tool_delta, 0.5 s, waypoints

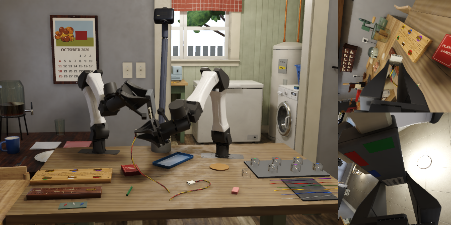R -83 227 1522, 75 -45 -49, 23 -52 82, 45. L -119 355 1400, -94 32 -10, 28 92 28, 22. Camera 537, 0 19 98, 100 0 0

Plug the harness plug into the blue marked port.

R498489502502498501490 L547491469510517474490
